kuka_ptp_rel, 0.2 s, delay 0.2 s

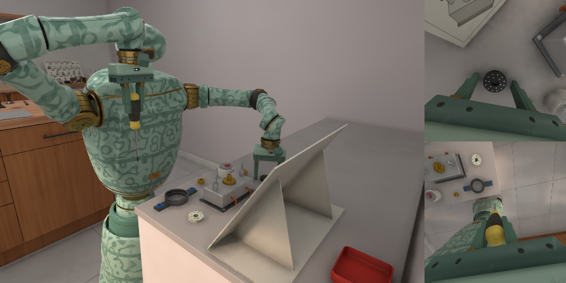R joints 151 45 -90 124 -84 122 -142, 317 -166 296, -1 0 -100, 5 -100 0, 29. L joints 102 48 -96 101 119 -100 29, 529 242 13, 0 -1 -100, -82 -58 0, 69. Torso joints 225. Base. Camera 960 -549 447, -63 70 -32, 74 67 2

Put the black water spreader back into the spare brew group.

R: GRIP(19.1)
L: PTP_REL {A1 0.09, A2 0.09, A3 -0.08, A4 0.00, A5 0.11, A6 -0.03, A7 0.41}
L: GRIP(62.3)
